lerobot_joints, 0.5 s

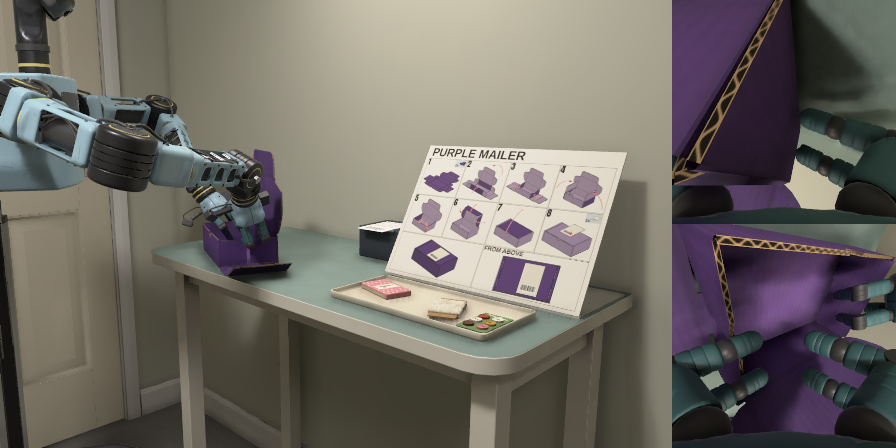R joints 67 50 -82 103 99 -46 -62, 486 -54 864, 13 68 -72, -28 72 63, 31, tips 19 -24 109, 19 23 109, -19 23 109, -19 -22 109. L joints 94 45 -122 123 34 -51 16, 477 102 821, 56 -22 -80, 3 97 -25, 24, tips 18 19 108, 19 -21 108, -19 -17 107, -19 18 107. Torso joints 651. Base. Camera 345 -1423 1126, 24 95 -17, 97 -25 0
{"right_j1.pos": 67.1, "right_j2.pos": 49.9, "right_j3.pos": -82.5, "right_j4.pos": 103.0, "right_j5.pos": 98.8, "right_j6.pos": -45.7, "right_j7.pos": -62.0, "right_grip.pos": 27, "right_thumb_x.pos": 19.1, "right_thumb_y.pos": -23.7, "right_thumb_z.pos": 109.2, "right_index_x.pos": 18.6, "right_index_y.pos": 23.1, "right_index_z.pos": 109.3, "right_middle_x.pos": -18.6, "right_middle_y.pos": 22.9, "right_middle_z.pos": 108.8, "right_ring_x.pos": -18.6, "right_ring_y.pos": -22.0, "right_ring_z.pos": 108.7, "left_j1.pos": 93.7, "left_j2.pos": 45.0, "left_j3.pos": -122.2, "left_j4.pos": 122.7, "left_j5.pos": 33.8, "left_j6.pos": -50.9, "left_j7.pos": 16.1, "left_grip.pos": 21, "left_thumb_x.pos": 18.4, "left_thumb_y.pos": 19.2, "left_thumb_z.pos": 107.9, "left_index_x.pos": 18.6, "left_index_y.pos": -20.8, "left_index_z.pos": 108.1, "left_middle_x.pos": -18.6, "left_middle_y.pos": -17.1, "left_middle_z.pos": 107.5, "left_ring_x.pos": -18.6, "left_ring_y.pos": 18.1, "left_ring_z.pos": 107.3, "t1.pos": 651.3, "forward.pos": 0.0, "left.pos": 0.0, "turn_left.pos": 0.0}

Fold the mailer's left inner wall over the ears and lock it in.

{"right_j1.pos": 66.2, "right_j2.pos": 49.8, "right_j3.pos": -82.3, "right_j4.pos": 102.2, "right_j5.pos": 100.0, "right_j6.pos": -45.2, "right_j7.pos": -63.5, "right_grip.pos": 29, "right_thumb_x.pos": 18.5, "right_thumb_y.pos": -25.4, "right_thumb_z.pos": 109.4, "right_index_x.pos": 18.6, "right_index_y.pos": 22.9, "right_index_z.pos": 109.5, "right_middle_x.pos": -18.6, "right_middle_y.pos": 22.6, "right_middle_z.pos": 109.4, "right_ring_x.pos": -18.6, "right_ring_y.pos": -28.3, "right_ring_z.pos": 112.2, "left_j1.pos": 101.0, "left_j2.pos": 43.9, "left_j3.pos": -121.3, "left_j4.pos": 118.6, "left_j5.pos": 63.2, "left_j6.pos": -47.9, "left_j7.pos": 0.4, "left_grip.pos": 31, "left_thumb_x.pos": 18.4, "left_thumb_y.pos": 23.8, "left_thumb_z.pos": 108.3, "left_index_x.pos": 18.6, "left_index_y.pos": -28.9, "left_index_z.pos": 110.1, "left_middle_x.pos": -18.6, "left_middle_y.pos": -23.9, "left_middle_z.pos": 109.0, "left_ring_x.pos": -18.6, "left_ring_y.pos": 23.7, "left_ring_z.pos": 108.3, "t1.pos": 651.2, "forward.pos": 0.0, "left.pos": -0.1, "turn_left.pos": 0.0}
